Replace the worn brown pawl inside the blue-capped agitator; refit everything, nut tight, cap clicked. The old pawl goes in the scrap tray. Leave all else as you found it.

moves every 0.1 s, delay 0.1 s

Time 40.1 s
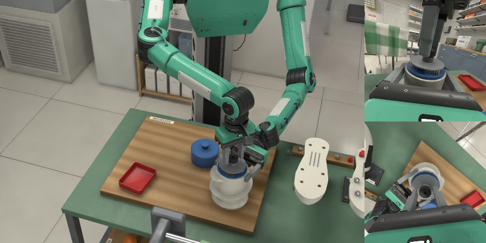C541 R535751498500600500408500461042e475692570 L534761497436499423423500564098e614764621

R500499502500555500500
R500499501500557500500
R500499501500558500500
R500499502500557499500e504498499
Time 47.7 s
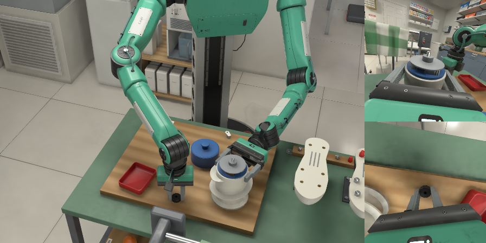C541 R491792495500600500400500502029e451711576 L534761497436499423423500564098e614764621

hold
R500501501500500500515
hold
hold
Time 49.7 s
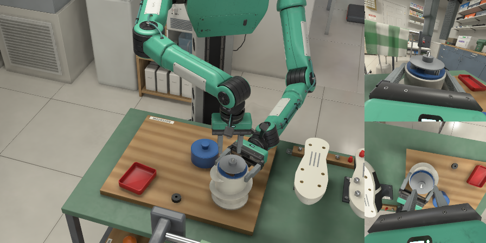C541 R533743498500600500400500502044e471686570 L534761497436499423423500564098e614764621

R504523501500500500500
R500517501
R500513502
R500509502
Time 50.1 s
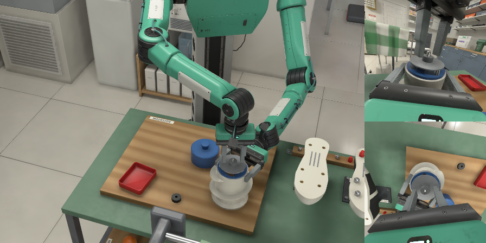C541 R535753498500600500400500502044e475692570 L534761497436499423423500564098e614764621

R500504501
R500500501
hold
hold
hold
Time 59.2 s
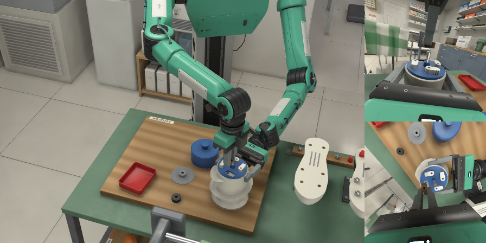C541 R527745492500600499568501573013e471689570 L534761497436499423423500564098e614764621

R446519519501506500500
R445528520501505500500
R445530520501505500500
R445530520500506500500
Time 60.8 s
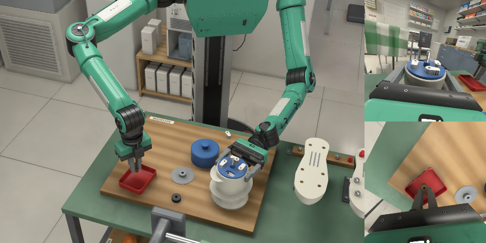C541 R457781517500600500584500554013e412702596 L534761497436499423423500564098e614764621

hold
hold
hold
R502499500
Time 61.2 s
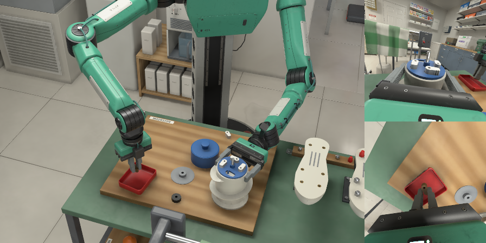C541 R457781517500600500584500554013e412702596 L534761497436499423423500564098e614764621

hold
hold
hold
R502506497
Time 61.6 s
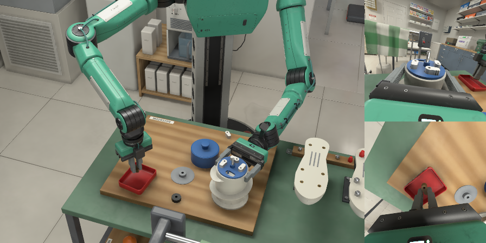C541 R457781517500600500584500554013e412702595 L534761497436499423423500564098e614764621

R505515494
R504520496
R502520499
R500513501
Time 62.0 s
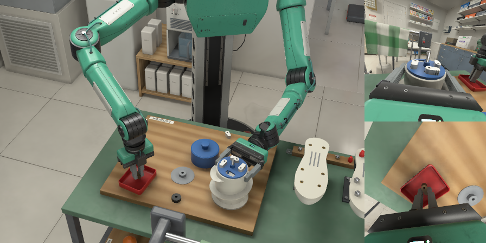C541 R459787515500600500584500554013e415704593 L534761497437499423423500563098e614764621

hold
hold
R501500501500501500520
hold
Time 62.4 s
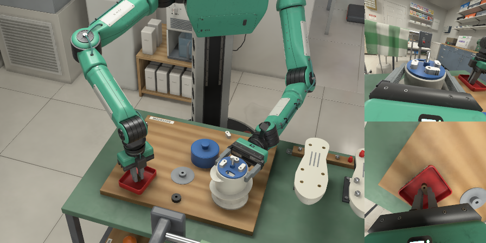C541 R458790515500600500585500553016e416706593 L534761497437499423423500563098e614764621

hold
hold
R501496501
R501486501
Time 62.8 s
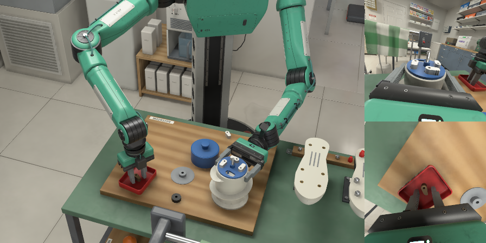C541 R459790515500600500585500553033e416706593 L534761497436499423423500564098e614764621

R502476502
R509468506
R519466513500501500500
R533472523500503500500
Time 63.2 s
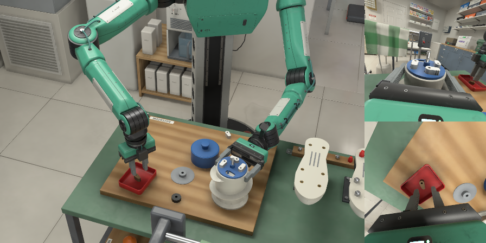C541 R461780517500600500585500553033e414703594 L534761497436499423423500564098e614764621

R545481531500505500500
R551489534501505500500e509496492
R552494535501505500500e513497489
R553496536501505500500
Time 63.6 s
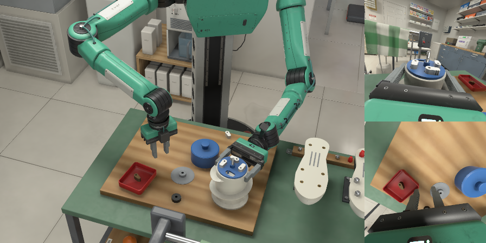C541 R483772531500600500589500546033e416699592 L534761497437499423423500563098e614764621

R552496535500505500500
R552497535500505500500
R553497535501505500500
R553496535501505500500
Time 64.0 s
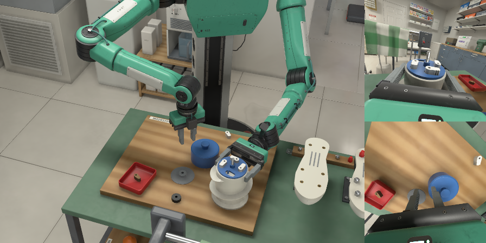C541 R503771543500600500592500540033e422700588 L534761497436499423423500564098e614764621

R552497535500505500500
R552500536500505500500e535505483
R550506535500505500500e540506483
R543517529500505500500
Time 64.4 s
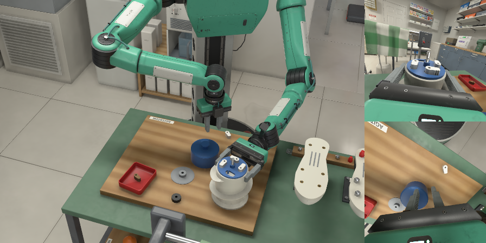C541 R529772559500600499595501532033e440703578 L534761497436499423423500564098e614764621

R534527523501504499500
R520528513501503499500
R508523506500503500500
R502513502
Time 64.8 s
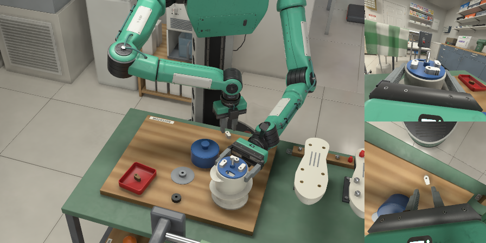C541 R539783565500600500596500526033e449710576 L534761497436499423423500564098e614764621

hold
hold
R500499501
hold
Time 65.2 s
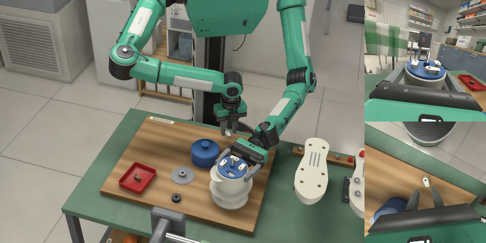C541 R539784566500600500597500526033e449711576 L534761497436499423423500564098e614764621

hold
hold
hold
hold
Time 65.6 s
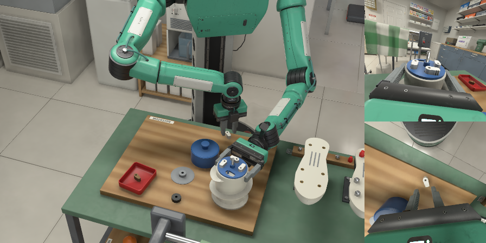C541 R539784566500600500597500526033e449711576 L534761497436499423423500564098e614764621

R499500500
hold
hold
R500499501
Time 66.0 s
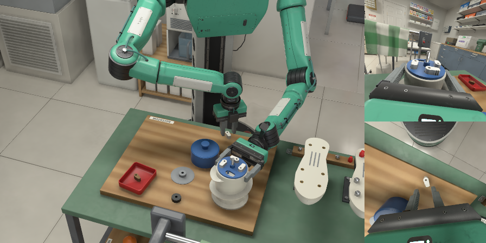C541 R539785566500600500597500526033e449711576 L534761497436499423423500564098e615764621

hold
R501501504500499500500
R502506509500497500500
R502511510500496500500
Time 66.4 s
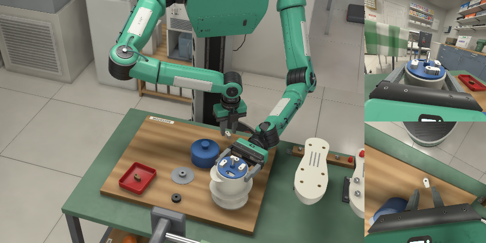C541 R539786567500600500596500528033e449712576 L534761497436499423423500564098e614764621

R501515506
R501513502
hold
hold
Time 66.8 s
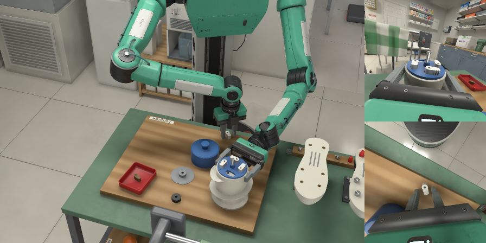C541 R540791568500600500595500530033e450714577 L534761497436499423423500564098e615764621

hold
R500499501500500500468
hold
hold
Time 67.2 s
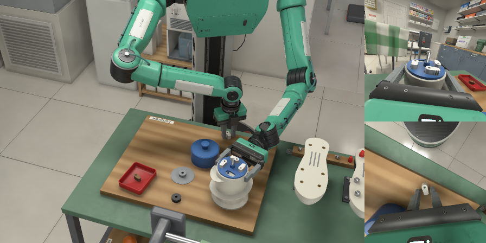C541 R540791568500600500595500530014e450714577 L534761497436499423423500564098e615764621

hold
R500496500
R500491501
R500479500500499500500
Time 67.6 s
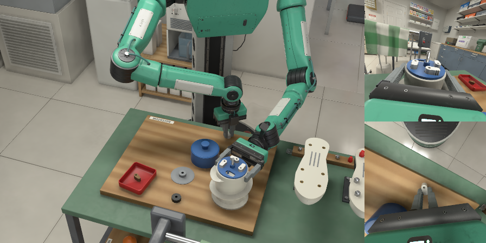C541 R539790568500600500595500530013e450714577 L534761497436499423423500564098e615764621

R500464498500498500500
R499452492500496500500
R498446484500493500500
R498447473500491500500e498469496
